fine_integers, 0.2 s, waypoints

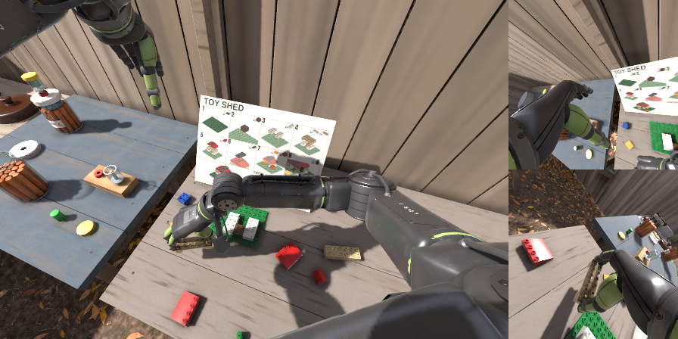R 362 72 77, -1 2 -100, 14 99 1, 89, tips 15 -3 124, 24 101 125, 6 101 125, -10 41 57, -22 41 51. L 528 56 431, 0 0 -100, -100 0 0, 96, tips 15 12 123, 21 -106 124, 4 -106 125, -13 -107 122, -28 -104 102. Base. Camera 98 -20 653, 62 -17 -77, -26 -96 0
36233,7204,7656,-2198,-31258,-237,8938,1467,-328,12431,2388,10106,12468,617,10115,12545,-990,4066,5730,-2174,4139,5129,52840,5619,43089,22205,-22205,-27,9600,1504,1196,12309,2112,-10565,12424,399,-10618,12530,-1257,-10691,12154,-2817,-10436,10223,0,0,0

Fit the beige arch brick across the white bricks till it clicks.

37976,2295,8122,-4307,-31030,-111,7450,1717,4677,11845,2188,7106,12568,595,7639,12443,-996,4086,5726,-2121,4107,5180,52840,5652,43102,22206,-22203,-16,9600,1503,1196,12309,2112,-10565,12424,399,-10618,12530,-1257,-10691,12154,-2817,-10436,10223,-9,15,-1
